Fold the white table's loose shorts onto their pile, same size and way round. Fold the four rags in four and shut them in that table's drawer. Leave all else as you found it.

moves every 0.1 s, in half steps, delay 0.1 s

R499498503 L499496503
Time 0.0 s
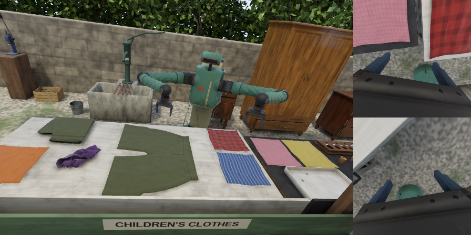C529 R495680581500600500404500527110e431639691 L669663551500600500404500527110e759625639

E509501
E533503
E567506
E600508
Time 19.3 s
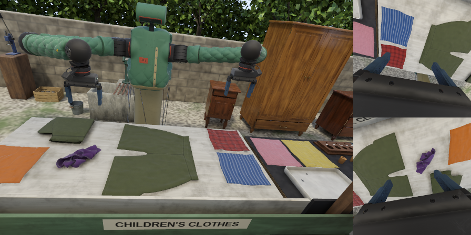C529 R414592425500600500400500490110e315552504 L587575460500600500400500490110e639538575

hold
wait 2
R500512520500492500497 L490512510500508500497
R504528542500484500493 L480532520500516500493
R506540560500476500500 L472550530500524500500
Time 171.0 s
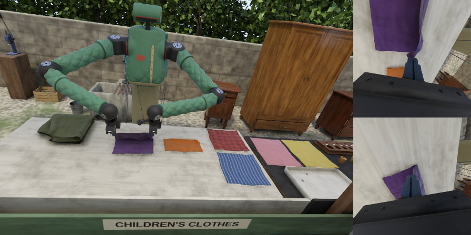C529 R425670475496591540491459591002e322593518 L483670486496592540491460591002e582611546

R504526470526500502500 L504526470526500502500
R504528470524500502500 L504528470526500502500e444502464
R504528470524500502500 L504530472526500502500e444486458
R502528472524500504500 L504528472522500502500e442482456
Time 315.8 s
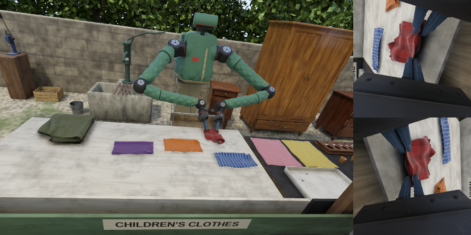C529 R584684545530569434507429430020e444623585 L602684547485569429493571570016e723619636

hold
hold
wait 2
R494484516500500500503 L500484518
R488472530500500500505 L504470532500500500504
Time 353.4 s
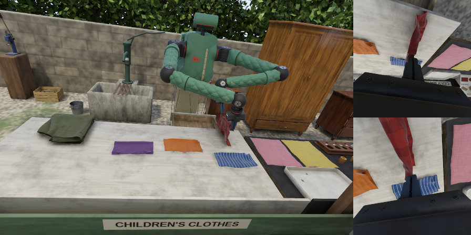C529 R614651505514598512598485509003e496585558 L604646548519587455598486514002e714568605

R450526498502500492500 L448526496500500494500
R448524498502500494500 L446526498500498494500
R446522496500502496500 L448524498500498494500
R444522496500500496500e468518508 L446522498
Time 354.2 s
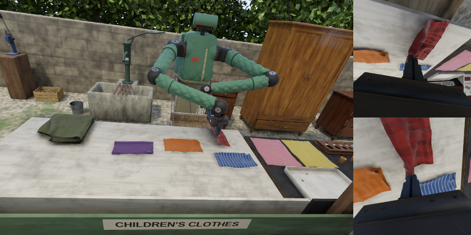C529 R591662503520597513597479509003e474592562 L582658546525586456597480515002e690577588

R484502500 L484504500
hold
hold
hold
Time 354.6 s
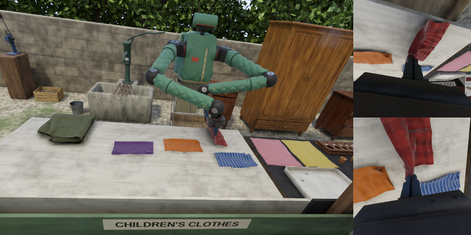C529 R588663503520597513597479509003e471593563 L579659546524586456597480515002e686578586

hold
R498498502
R490504502500500502500 L492502504500500500500
R478516502498500504500 L480512504500500504500
R468528502498500508500 L472520504500502508500
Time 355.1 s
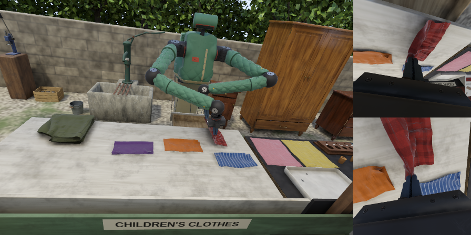C529 R587664503519597513598480509003e469594563 L578660546524586456597481515002e684579585

R464532504498500512500 L472524506498504512500
R472526506498498514500e518500496 L478518508498504514500
R482516508498498518500 L488510510498504516500
R500500508498500522500 L502500512498506520500
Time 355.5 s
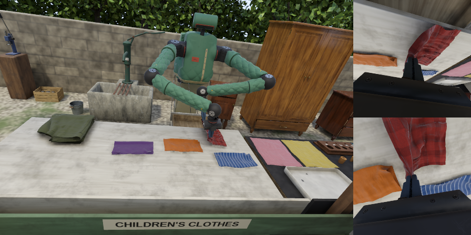C529 R580671503510599512599489510003e470593563 L573665547515588455599490513002e686584587

R514490510496500526500 L518494512498506526500
R526484510496498530500 L532488512496508530500
R532486510496498532500 L540490514496508532500
R532492512496498532500 L542494512496508530500
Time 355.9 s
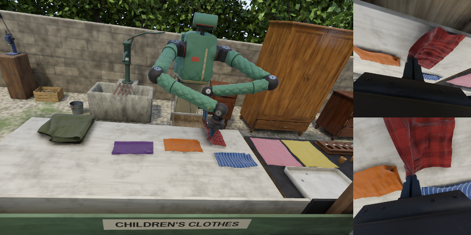C529 R582670504493599510599506510003e478589561 L576664548499588453599506509002e697586595

R530498510498498530500 L542500510496508528500
R528506508498498528500 L540508510498508526500
R530510508496498528500e602498498 L542514508498506526500
R530510506496498526500 L540518510496506526500
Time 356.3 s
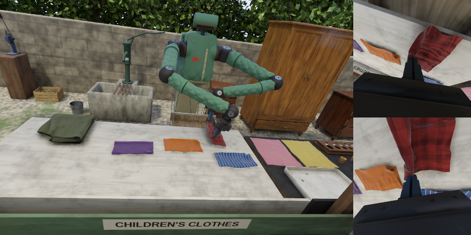C529 R590671506468594508594531511003e500585558 L587665550475584451596530502002e719590615

R530510506498498524500 L540520510496506526500
R528514506498500522500 L536522508496506524500
R526516506496500522500 L532526506496506520500
R524520506496498520500 L530532506498506518500
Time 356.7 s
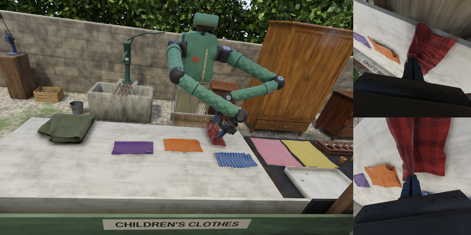C529 R597674507451587506587548511003e518587559 L596671552458576450588546497002e730593630

R522522504498498520500 L528534506498504518500
R522524506498498518500 L524534506498504518500
R524526506498498514500 L524538506498504514500
R518524504498500510500 L518532504498502510500
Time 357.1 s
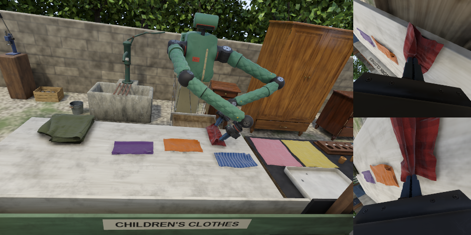C529 R603680508439579504579560511003e532591563 L602678553447569451581558493002e734596638

R512520504498500508500 L512526504498502508500
R506512504 L504516502
L500506504500500502500
R498498502
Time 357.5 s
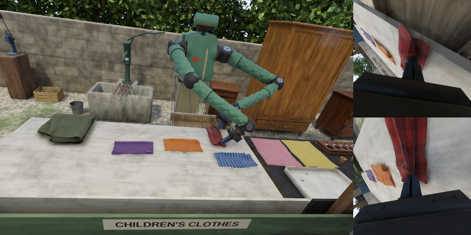C529 R606684508435576503576564511003e538594565 L605684553443566451579561492002e735599641

hold
hold
hold
R504500506 L502500504
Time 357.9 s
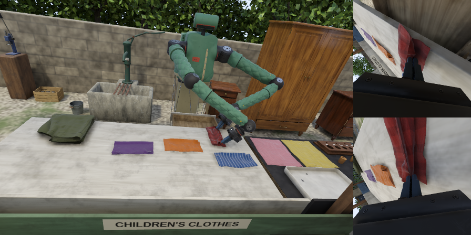C529 R606684508436576503576564511003e538594566 L605684553443566451578562492002e735599641

R510500510 L506500506
R514500514 L508500506
R514500512 L508500506
R508498508 L504500504
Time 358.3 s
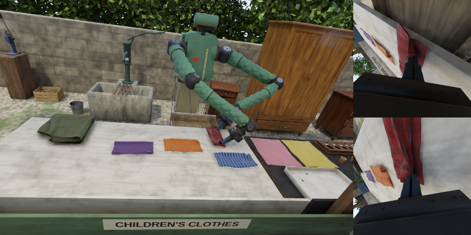C529 R609685510436576503576564511003e541595567 L607684554443566451578562492002e736598643

hold
hold
R496498502
R496498502500500500517 L498498502500500500518
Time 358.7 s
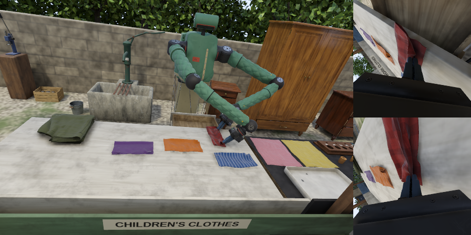C529 R610685510436576503576564511003e541595567 L607685554443566451578562492002e736598643

L498496502
R498494502
hold
hold
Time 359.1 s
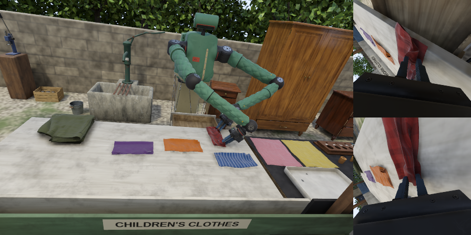C529 R610685510435576503576564511020e541595567 L607684554443566451578562492020e736598643

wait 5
L496496504
hold
hold
hold
R510482502500500500503e540500514 L510486512
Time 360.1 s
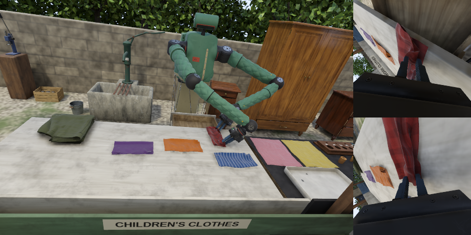C529 R610685510435576503576564511020e541595567 L607684554443566451578562492020e736598643

R524468502500500500505e552494516 L520474522500500500504
R528460504498504498500e546492516 L522466524502498500500
R518464506496508494500 L518468520506494500506
R502466502494514490500 L510470510514488500500
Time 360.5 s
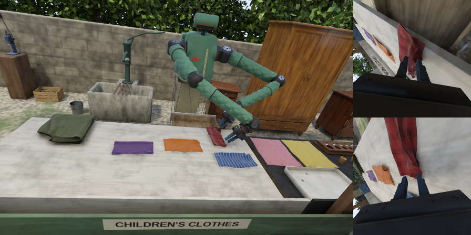C529 R615678511437577504577563508025e544591567 L612678558444567451578562495026e740593648

R490474502492522484500 L504478504520482500500
R484478502490526482500 L500480500522480500500
R482480504490526484504 L500480500522478500500
R482478506490526484500 L502480500524478500500
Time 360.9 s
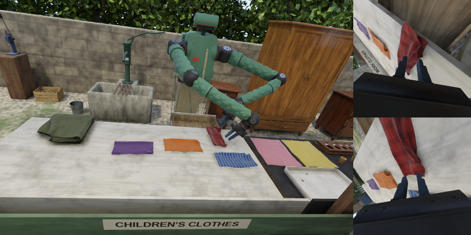C529 R612673510448585508584553489025e533589563 L613674558451574454577561517026e740589646

R480480508490524482505 L504482498522480500504
R476480508490526482500 L502482496522480502500
R474484510490526484500 L498486498522480502505
R472486510490524484500e448502494 L498486496522480500500
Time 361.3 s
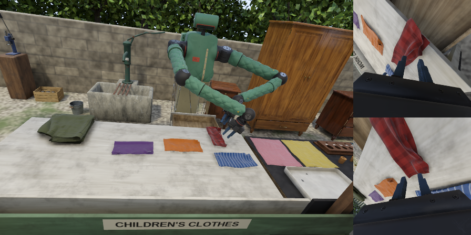C529 R609670512459591510586542472030e521588560 L614671557456580459573558536031e739587644

R472488508490524482503 L500488496524478500500e486484468
R472486508490526482500 L500490496524478500500e488484470
R474490512490526484500 L500490496522480500503e486494474
R476492512490526484500 L500492496522480500500
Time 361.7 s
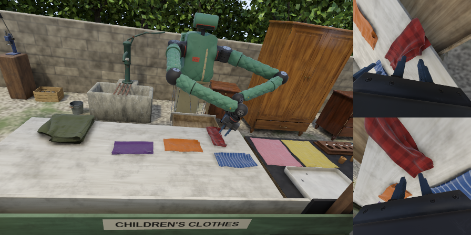C529 R602668513474596509583526451033e502588559 L614669556462587468564549559034e737584638

R478492512490526482503 L500494494522480500500
R478494510492526484500 L500496492520478500500
R480496512496526486500 L498496492518476500504
R482498514498528486500 L496496492518474500500
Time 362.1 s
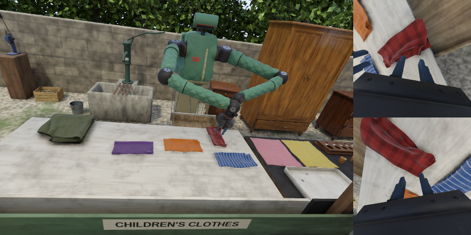C529 R598667515488599507574514434036e489590560 L615669554466591476552539576038e735584634

R482498518500528488505 L498496488518474498500
R482496520500530488500 L498498486516474498500
R482498522500530488500 L494498484516474498504
R480498524500530488500e464520510 L494498482516472498500
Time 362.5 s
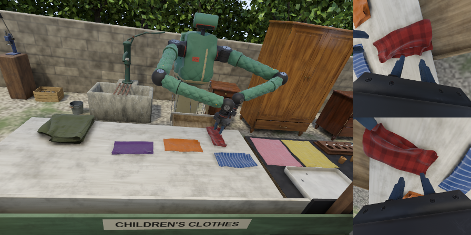C529 R595667519497600508560508420041e481593561 L615669551470594481538530587042e732584630

R482498526500528488504e466518510 L494496480516472498500e476500466
R482498528500530488500 L494496478516474500500e474498464
R482498528500530488500 L494496474516474500505
R484500530500530488500 L492498474516472498500
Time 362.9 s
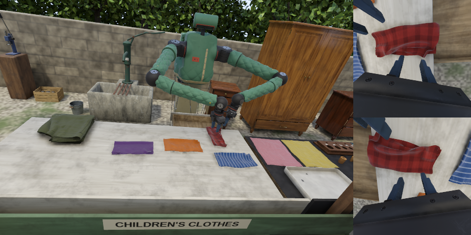C529 R591667525509599507539503408045e468598565 L613669545474596488517516597047e727584623

R484500532500528488504 L492496474516472498500
R482500532502528488500 L492496472516474498500
R484500532502528488500 L492498472514476498503
R488500528500524490500 L494498478512480500500
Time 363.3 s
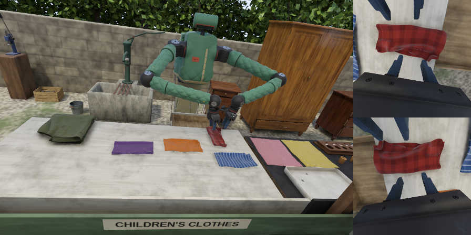C529 R588668531519598504518501402049e458603569 L612669539477597495497504600050e722585616

R492500522500516492500 L494496486508484500500
R496498512500508496500 L498496494504492500500
hold
hold
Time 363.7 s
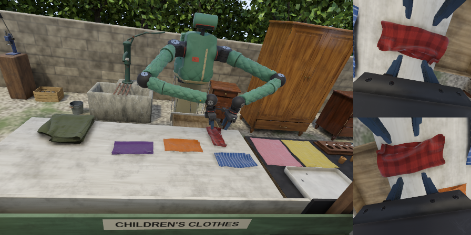C529 R587668534523597502510500400049e454604571 L612669536477597498490500599050e720585615

hold
L496498502500500498500
hold
R496498500
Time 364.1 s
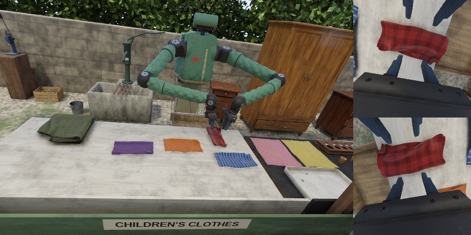C529 R587668534522597502510500400049e454604571 L611669536478597498490500600050e720585614

hold
hold
hold
R502504504500500500503 L498504500
R508512506 L496512500500500500503
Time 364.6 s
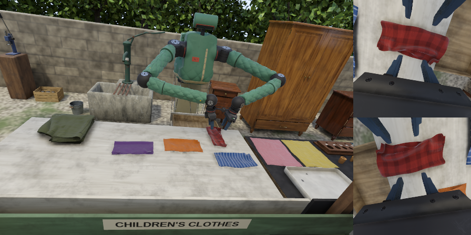C529 R587669534522597502510500400049e455605571 L611669536478597498490500599050e720585614

R512520506e522512496 L494520502
R514526504e524512496 L494524502
R514528504 L494528502
R512530506500500500503 L494528502
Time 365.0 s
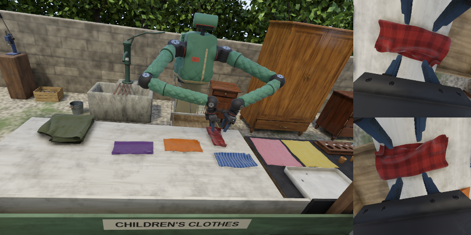C529 R589673534522597502510500401052e457606571 L611673536478597498490500599053e719587614

R508530506 L494528502
R506528504 L496528500500500500503e484516488
R504526502 L498528502e484514488
R502530504 L498530502
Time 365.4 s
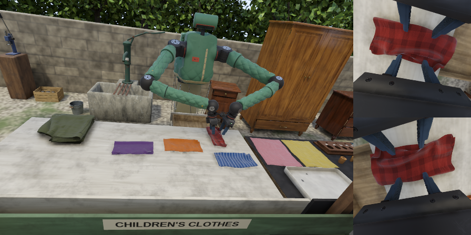C529 R592681535522597503510500401055e460610572 L610681536478597498490500599055e717591613

R500530504 L496530502
R498530502 L498530502
R496524500 L498522502
R498516502 L498514502
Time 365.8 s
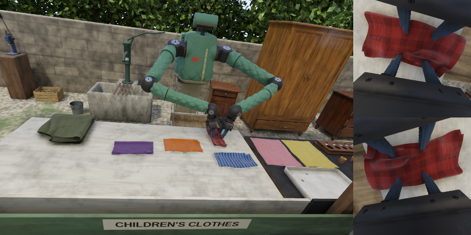C529 R592687535522597503510500401055e461613572 L610687536478597498490500600056e716593613

R498508504 L498506502
L498506502
hold
hold
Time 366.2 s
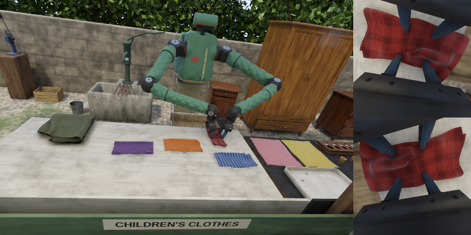C529 R592689535522597502510500401055e461614573 L610689536478597498490499600056e715594612

R498506502500500500490 L498506502498500500490
R498506502500500500490 L498506502498500500490
R498506502500500500490 L498506502498498500490
R498506502500500500493
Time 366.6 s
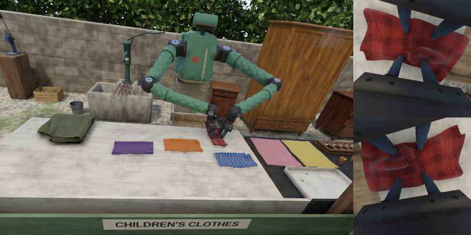C529 R592689535522597502510500401045e461614573 L610689536478597498490499599047e715594612

R498506502500500500504
hold
R496506504500500500490 L498504502498500500493
R496506504500500500490
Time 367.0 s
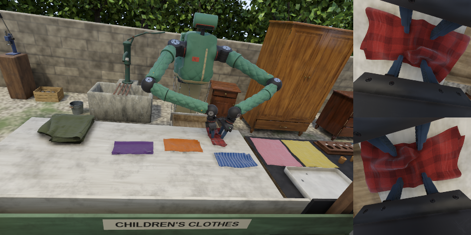C529 R592689535522597502510500401049e462614573 L610689536477597498490499599047e715594613

R496506504500500500490
hold
hold
hold
R496506502500500500493 L498504502498500500492
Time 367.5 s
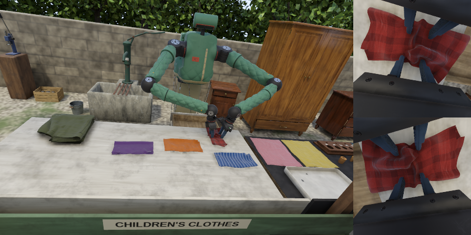C529 R592689535522597502510500401040e461614573 L610689536477597498490500599040e715594613

hold
hold
hold
R496504504500500500492 L496504500500500498493
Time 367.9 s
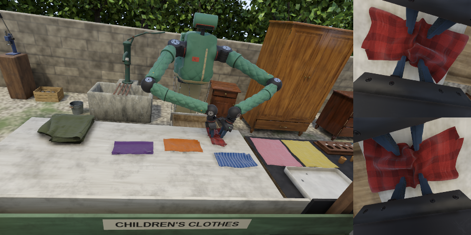C529 R592689535523597502510500401033e461614573 L610689536477597498490500599033e715595613

hold
R496504502 L498504502498500500500
hold
R496504502500500500493 L498504502498500500493
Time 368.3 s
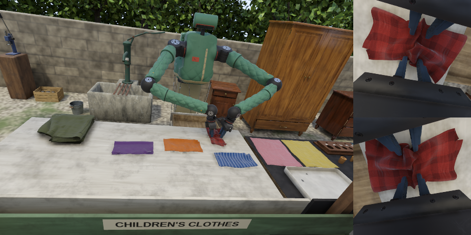C529 R592689535523597502510500401026e461614573 L609689536477597498490500599026e715595612

hold
R496504504
hold
R496504504502502500492 L498504502500500500492
L498502502
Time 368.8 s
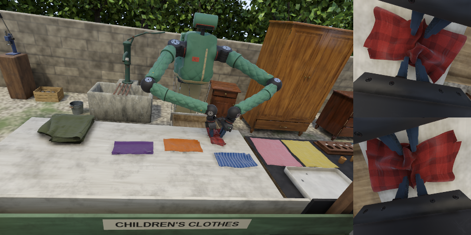C529 R592689535523597502510500401013e461614573 L609689536477597498490500600013e715595612

hold
hold
R496504504500500502494 L498502502498500500493
R496504504500500502494 L498502502498500500493
R496506502 L498502502500500500494
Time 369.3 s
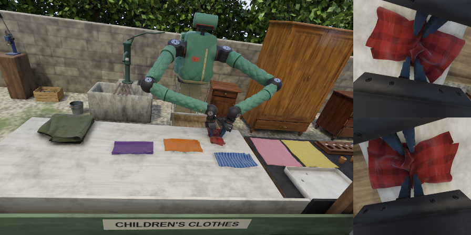C529 R592688535523597502510500400005e461614573 L609689536477597498490500600011e715595612

R496502502500500500495 L498502502500500500494
L498502502500500500495
hold
hold
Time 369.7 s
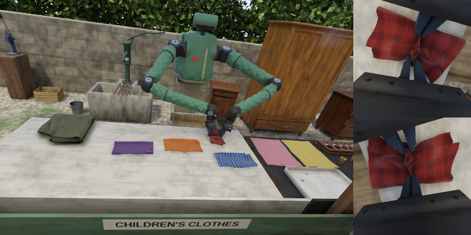C529 R592688535523597502510500400002e461614573 L609689536477597498490500600011e715595612

R498504502
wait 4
R498488502 L498488504
R498472500 L498472504
R498454500500502500500 L498454504498502498500e502478494
R498440502e500474490 L498442506
